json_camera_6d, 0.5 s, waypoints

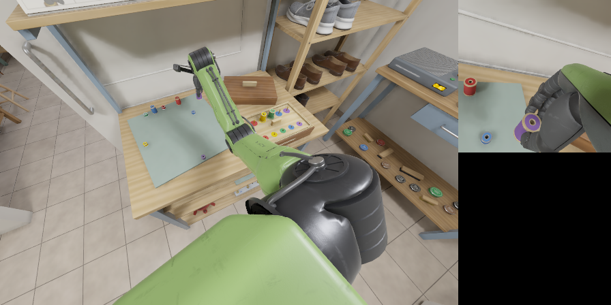R -139 -283 709, -17 52 84, -1 -85 53, 20, tips 15 28 124, 24 64 126, 6 61 126, -10 42 57. Base. Camera 1460, 0 -53 -85
{"arm": {"position": [-0.139, -0.283, 0.709], "rotation": [-0.985, -0.081, -0.155, -0.013, -0.851, 0.526], "gripper": 0.020, "thumb": [0.015, 0.028, 0.124], "index": [0.024, 0.064, 0.126], "middle": [0.006, 0.061, 0.126], "ring": [-0.010, 0.042, 0.057]}, "base": [0.000, 0.000, 0.000]}

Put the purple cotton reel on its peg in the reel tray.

{"arm": {"position": [-0.137, -0.283, 0.709], "rotation": [-0.985, -0.080, -0.155, -0.013, -0.850, 0.526], "gripper": 0.005, "thumb": [0.016, 0.035, 0.122], "index": [0.023, 0.060, 0.125], "middle": [0.006, 0.057, 0.124], "ring": [-0.010, 0.042, 0.057]}, "base": [0.000, 0.000, -0.177]}
